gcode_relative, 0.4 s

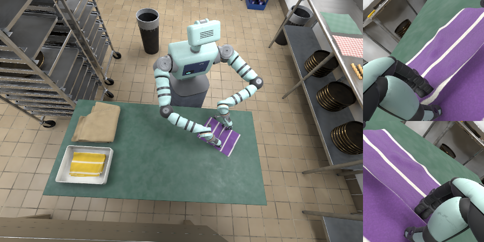R 620 11 15, -5 12 -99, 73 68 5, 23, tips 13 18 105, 17 53 105, 4 55 105. L 524 136 14, 11 -8 -99, -84 -54 -5, 20, tips 13 -20 105, 18 -50 106, 4 -55 105. Base. Camera 860 -412 1147, -39 19 -90, 31 95 7

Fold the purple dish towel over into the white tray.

T1 G91 G1 X3.6 Y3.2 Z0.0 A1.2 B-1.1 C0.0 S9.1
T1 M100 (thumb) -0.4 5.1 0.1
T1 M100 (index) 0.0 -6.2 0.1
T1 M100 (middle) 0.0 -5.8 0.1
T2 G91 G1 X4.0 Y3.5 Z-0.4 A0.8 B-1.4 C-0.1 S0.3
T2 M100 (thumb) 0.7 -2.5 0.2
T2 M100 (index) 0.1 7.0 -0.8
T2 M100 (middle) 0.0 5.9 0.0
